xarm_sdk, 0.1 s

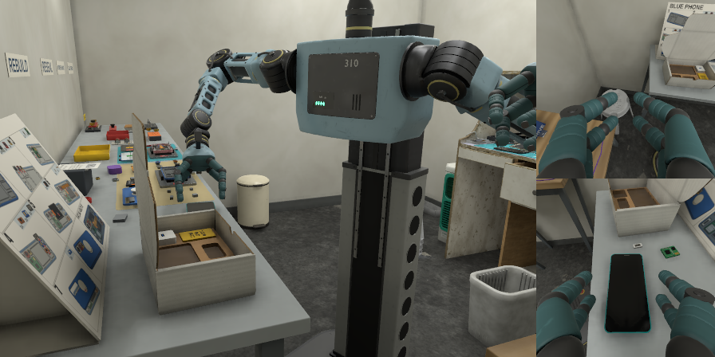R 360 -222 879, 41 65 -64, 85 -53 0, 86, tips 19 -51 131, 19 51 131, -19 51 131, -19 -51 131. L 326 428 1096, 79 -22 -57, -27 -96 0, 20, tips 19 18 131, 19 -18 131, -19 -18 131, -19 18 131. Base. Camera 906 578 1166, -67 -69 -26, -72 70 0
right.set_servo_cartesian([359.6, -222.1, 879.1, 179.8, -49.9, 58.0])
right.set_gripper_position(656)
right.move_thumb(18.5, -51.3, 131.2)
right.move_index(18.6, 51.1, 131.4)
right.move_middle(-18.6, 51.2, 131.2)
right.move_ring(-18.6, -51.2, 131.2)
left.set_servo_cartesian([326.0, 427.9, 1095.7, -179.8, -55.1, -15.6])
left.set_gripper_position(150)
left.move_thumb(18.6, 17.9, 131.3)
left.move_index(18.6, -18.0, 131.2)
left.move_middle(-18.6, -18.0, 131.2)
left.move_ring(-18.6, 18.0, 131.2)
base.move(0.0, 0.0, 0.0)

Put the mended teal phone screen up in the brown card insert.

right.set_servo_cartesian([374.3, -204.4, 859.1, 180.6, -50.0, 57.9])
right.set_gripper_position(659)
right.move_thumb(18.5, -51.5, 131.2)
right.move_index(18.6, 51.7, 131.2)
right.move_middle(-18.6, 51.3, 131.0)
right.move_ring(-18.6, -51.5, 131.2)
left.set_servo_cartesian([326.6, 427.9, 1095.5, -179.7, -54.9, -15.6])
left.set_gripper_position(148)
left.move_thumb(18.6, 17.7, 130.5)
left.move_index(18.6, -17.9, 131.2)
left.move_middle(-18.6, -17.9, 131.2)
left.move_ring(-18.6, 17.9, 131.2)
base.move(0.1, -0.1, 0.0)
